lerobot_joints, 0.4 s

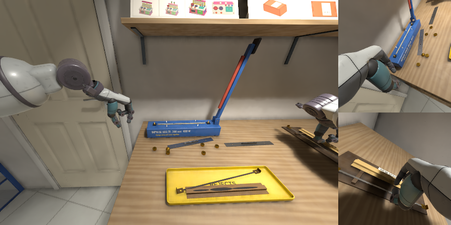R joints 129 50 -98 59 52 -90 96, 906 -657 48, 0 -11 -99, 9 -99 11, 1, tips 24 43 133, 27 74 135, 8 54 92. L joints -23 101 72 121 91 -63 19, 655 337 180, 0 0 -100, -91 43 0, 14, tips 21 -34 153, 23 -83 154, 8 -54 93. Torso joints 288. Base. Head 14 26. Camera 265 22 448, 87 22 -44, 24 -97 0
{"right_j1.pos": 128.5, "right_j2.pos": 49.8, "right_j3.pos": -97.8, "right_j4.pos": 59.1, "right_j5.pos": 51.6, "right_j6.pos": -90.0, "right_j7.pos": 95.5, "right_grip.pos": 1, "right_thumb_x.pos": 24.2, "right_thumb_y.pos": 42.7, "right_thumb_z.pos": 133.3, "right_index_x.pos": 26.9, "right_index_y.pos": 73.9, "right_index_z.pos": 135.1, "right_middle_x.pos": 8.4, "right_middle_y.pos": 54.0, "right_middle_z.pos": 92.4, "left_j1.pos": -22.5, "left_j2.pos": 101.5, "left_j3.pos": 72.0, "left_j4.pos": 120.9, "left_j5.pos": 90.7, "left_j6.pos": -62.7, "left_j7.pos": 19.2, "left_grip.pos": 12, "left_thumb_x.pos": 21.3, "left_thumb_y.pos": -34.2, "left_thumb_z.pos": 153.2, "left_index_x.pos": 23.2, "left_index_y.pos": -82.8, "left_index_z.pos": 154.4, "left_middle_x.pos": 8.4, "left_middle_y.pos": -54.2, "left_middle_z.pos": 92.7, "t1.pos": 287.6, "forward.pos": 0.0, "left.pos": 0.0, "turn_left.pos": 0.0, "pan.pos": 13.9, "tilt.pos": 25.9}

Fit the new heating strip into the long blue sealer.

{"right_j1.pos": 126.8, "right_j2.pos": 48.1, "right_j3.pos": -99.0, "right_j4.pos": 57.0, "right_j5.pos": 51.6, "right_j6.pos": -87.3, "right_j7.pos": 97.0, "right_grip.pos": 1, "right_thumb_x.pos": 24.3, "right_thumb_y.pos": 42.6, "right_thumb_z.pos": 133.3, "right_index_x.pos": 26.6, "right_index_y.pos": 73.3, "right_index_z.pos": 134.8, "right_middle_x.pos": 8.4, "right_middle_y.pos": 53.6, "right_middle_z.pos": 91.9, "left_j1.pos": -22.7, "left_j2.pos": 101.4, "left_j3.pos": 71.8, "left_j4.pos": 121.0, "left_j5.pos": 90.5, "left_j6.pos": -62.5, "left_j7.pos": 19.2, "left_grip.pos": 12, "left_thumb_x.pos": 21.5, "left_thumb_y.pos": -34.5, "left_thumb_z.pos": 153.2, "left_index_x.pos": 23.1, "left_index_y.pos": -82.6, "left_index_z.pos": 154.3, "left_middle_x.pos": 8.3, "left_middle_y.pos": -54.3, "left_middle_z.pos": 92.9, "t1.pos": 289.8, "forward.pos": 0.1, "left.pos": -0.1, "turn_left.pos": 0.0, "pan.pos": 13.9, "tilt.pos": 26.0}
